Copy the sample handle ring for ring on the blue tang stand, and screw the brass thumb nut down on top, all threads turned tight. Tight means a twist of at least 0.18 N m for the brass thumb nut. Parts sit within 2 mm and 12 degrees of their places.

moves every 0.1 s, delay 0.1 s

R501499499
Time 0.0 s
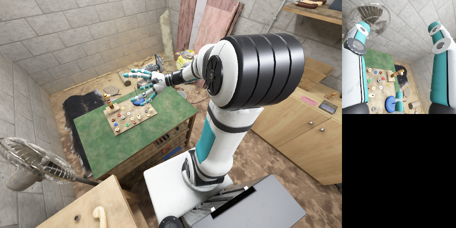C553 R456605368403523492495514599158t500410647i585472647m553573647r447573647l415472647e525530292

B504501504
B514502516
B527504529
B536505538
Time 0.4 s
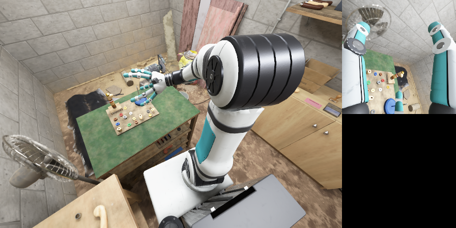C553 R455605368403522492495513599158t500410647i585472647m553573647r447573647l415472647e526530292

B538506541
R500500501 B534505537
B525504527
B512502514
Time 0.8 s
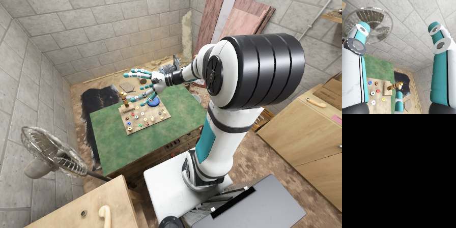C553 R456605367403523492495514599158t500410647i585472647m553573647r447573647l415472647e527530289

hold
hold
hold
hold
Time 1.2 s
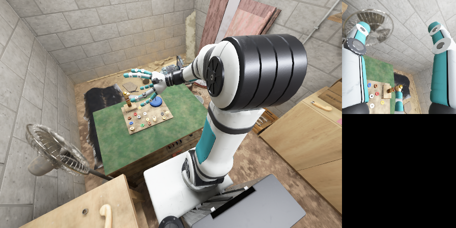C553 R456605367403523492495513599158t500410647i585472647m553573647r447573647l415472647e525530292

hold
hold
hold
hold
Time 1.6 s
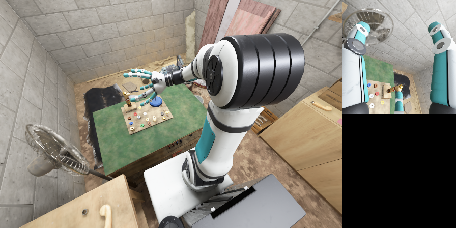C553 R456605368403523492495514599158t500410647i585472647m553573647r447573647l415472647e525530292

Ri503499499l497499499
Ri512496494l488496494
Ri519494489l481494489
Ri516495491l484495491
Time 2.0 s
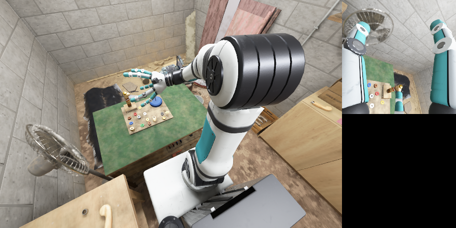C553 R456605368403523492495514599158t500410647i592470644m553573647r447573647l408470644e525530292

Ri513496491l487496491
Ri511496491l489496491
Ri505498495l495498495
Ri508498493l492498493
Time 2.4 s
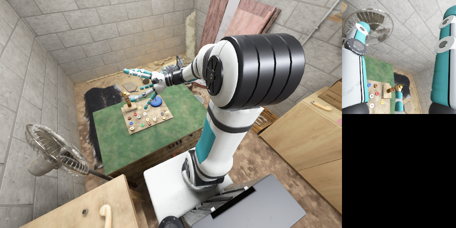C553 R456605368403523492495514599158t500410647i607465634m553573647r447573647l393465634e525530292

R501500500t500501500i505499495m499499500r501499500l495499495
R500510499498501496500t500504500m497496500r503496500
R500522499495502491500t500508500i502499498m496494500r504494500l498499498
R500532499492502488500t500510500m495492500r505492500
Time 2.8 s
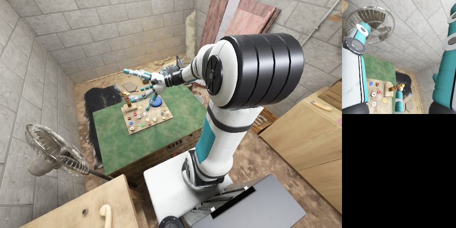C553 R455608368404527493497516599157t500413647i612464630m551570647r449570647l388464630e525530292

R501538499491503485500t500510500m494492500r506492500
R503541498492504484500t500508500m494491500r506491500
R504541497492504483500t500507500m494492500r506492500
R506540498493505483500t500505500m494491500r506491500
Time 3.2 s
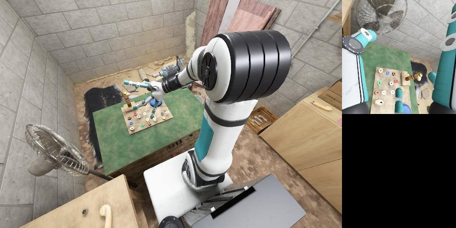C553 R456626367412546492507529596133t500425647i613463629m544560647r456560647l387463629e524530296

R508540499494505483500t500506500m493491500r507491500
R510540498495505482500t500506500m493491500r507491500
R511539499496506482500t500507500m494493500r506493500
R513538500498506482500t500508500m497497500r503497500
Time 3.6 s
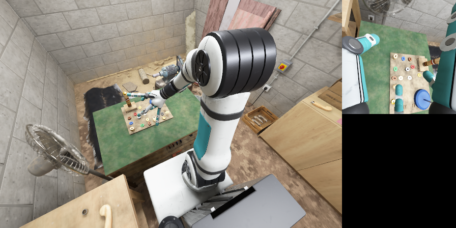C553 R460645367426567493522534592111t500432647i613463629m536550647r464549647l387463629e522531300

R515538501499506482500t500508500m498498500r502498500
R516536502501507482500t500498500m499498500r501498500
R516535503502507483500t500508499i498501502m493490498r507490498l502501502
R516533505504507483500t500499500i499500500m500499500r500499500l501500500
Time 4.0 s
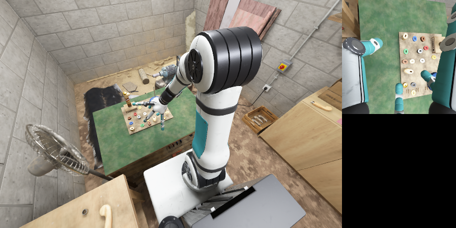C553 R466662368446584499539526588102t500438647i613463629m533546647r467546647l387463629e520532304

R517531508506507483500t500503500i500500499
R516529510508507484500t500502500i501500499m503503501r497503501l499500499
R514526512511507486500t500503500m502502500r498502500
R510522515513507488500i501500500
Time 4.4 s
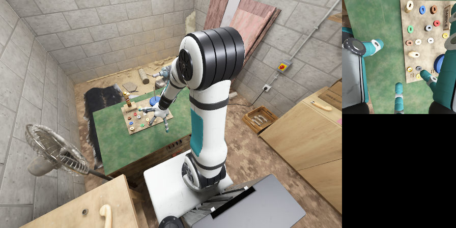C553 R474677372468594512553507585097t500442647i613463629m533545647r467545647l388463629e516534309

R506518516515506490500
R501511513513504495500
R498504507508502498500
R500502504506501499500
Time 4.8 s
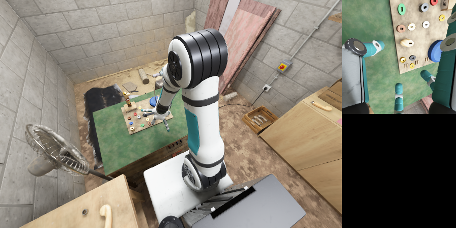C553 R476683379481593531559485580098t500443647i613463629m534546647r466546647l387464629e511537313

R501502504505501499500
R499502504505500500500
R496501504505500501500
R496501504505500501500
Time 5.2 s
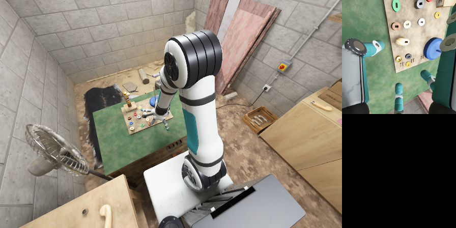C553 R475685381483591538559478578098t500443647i613463629m534546647r466546647l387464629e509538314

R495501505507500502500
R486500508512499504500
R476498508515498507500
R470496505515497510500
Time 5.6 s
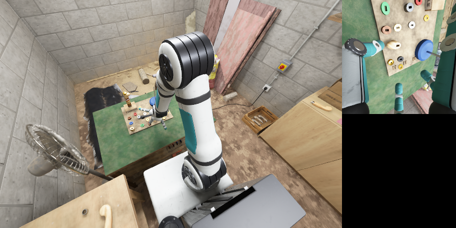C553 R469685385478583551559470575098t500443647i613463629m534546647r466546647l387464629e506540316

R467495499514496513500
R466493494511495514500
R467492491508494514500
R474493490505494513500
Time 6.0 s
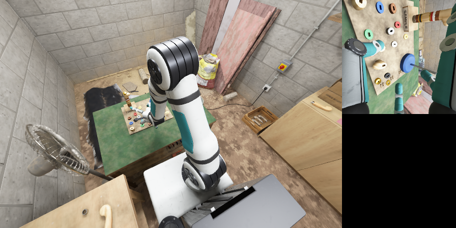C553 R454682385461567563561468573098t500443647i613463629m534546647r466546647l387464629e499543319

R483494491503495509500
R493497495502498505500
hold
hold
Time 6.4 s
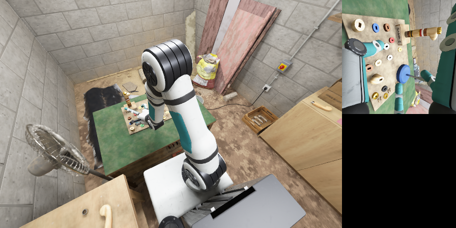C553 R447680382451560563561471574098t500443647i613463629m534546647r466546647l387464629e495545320

hold
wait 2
R503498500
hold
hold
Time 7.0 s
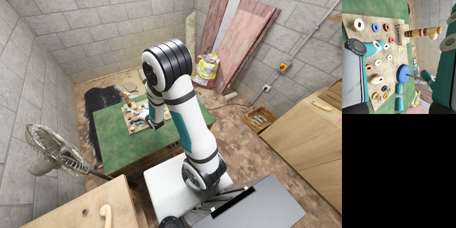C553 R447680382451560563561471574098t500443647i613463629m534546647r466546647l387464629e496545320

R501499499
hold
R500501501499500499500t500503500m498498500r502498500
R496508507497500497500t500506500m496495500r504495500
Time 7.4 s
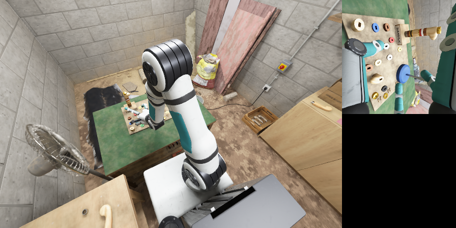C553 R447680382451560563561471574098t500443647i613463629m534546647r466546647l387464629e496545320

R491515513494500495500t500509500m494493500r506493500
R487522518490500493500t500511500m493491500r507491500
R485525520488500491500t500511500m493490500r507490500
R486524519488500490500t500512500m493490500r507490500
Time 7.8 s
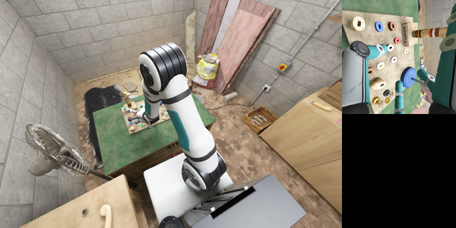C553 R442689388457571556558475577078t500454647i613463629m528538647r472538647l387464629e493548324

R487522517488500490500t500511500m493490500r507490500
R488521516488500491500t500507498i499500501m496495499r504495499l501500501
R489519514488500491500t500501500i499500500m499499500r501499500l500499500
R491517513488500490500t500502500m499498500r501498500
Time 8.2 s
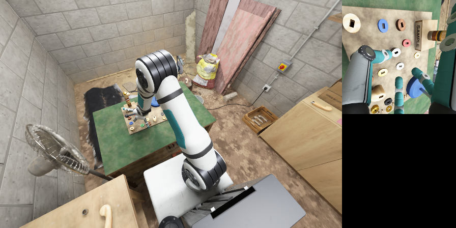C553 R436700396468585541555481582054t500466646i613464629m521529646r479529646l388464629e488556330

R492515511488500490500t500506498m496495498r504495498l501500501
R493513509488500490500t500518493i499500500m490486494r510486494l503501503
R494510507488500491500t500500501i504499496m499499500r501499500l500501500
R495508506488500491500l499500499
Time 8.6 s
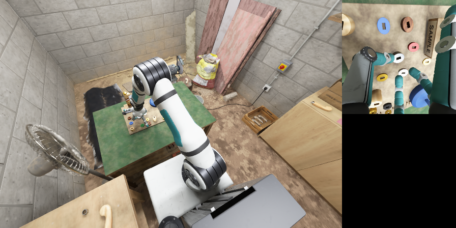C553 R433707400482595524552489584035t500476643i607465634m515521644r485521644l389463631e483565336

R497506505488500491500t500490504
R498504503488500491500l497499497
R499502502490500492500
R500500501493500494500i502499498
